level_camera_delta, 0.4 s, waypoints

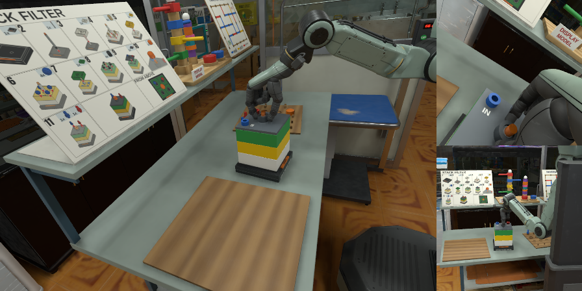R 103 303 674, -4 100 -2, -86 -2 51, 15, tips 20 33 148, 21 80 149, 8 54 76, -13 52 68. Base. Camera 494, -6 50 86, 99 12 0

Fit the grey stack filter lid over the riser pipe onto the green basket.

R500501500500500500498t500499500i500501500m500499500r500499500
